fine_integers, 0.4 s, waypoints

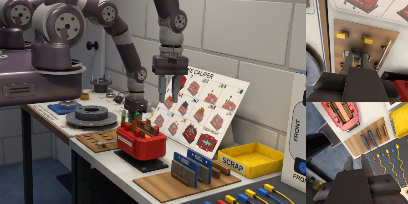R 393 -189 256, -1 0 -100, 94 -34 -1, 28. L 525 214 25, 0 0 -100, 0 -100 0, 28. Base. Camera -314 -1185 557, 53 81 -25, 84 -54 4
39329,-18890,25602,-25699,-17982,75,2752,52467,21414,2492,-31415,20,21,2824,0,0,0

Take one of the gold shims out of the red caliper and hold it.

39340,-18866,25600,-25695,-17979,69,2752,52449,21336,3863,-31404,18,8,2825,-16,3,-1
